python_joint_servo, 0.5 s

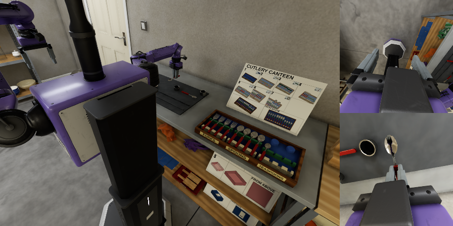R joints 81 25 -92 73 137 -113 -150, 304 -731 937, 0 0 -100, 100 -1 0, 11. L joints 146 2 41 71 8 -101 69, 523 38 1182, 0 0 -100, 0 -100 0, 94. Torso joints 758. Base. Camera -465 210 1486, 52 -60 -60, -74 -67 3
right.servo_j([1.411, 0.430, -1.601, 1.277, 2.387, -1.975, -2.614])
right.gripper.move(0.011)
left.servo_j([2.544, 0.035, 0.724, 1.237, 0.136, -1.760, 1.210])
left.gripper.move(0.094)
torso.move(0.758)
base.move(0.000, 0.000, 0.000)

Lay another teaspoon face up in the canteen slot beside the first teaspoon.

right.servo_j([1.453, 0.366, -1.581, 1.623, 2.332, -1.997, -2.473])
right.gripper.move(0.000)
left.servo_j([2.544, 0.035, 0.724, 1.237, 0.136, -1.759, 1.210])
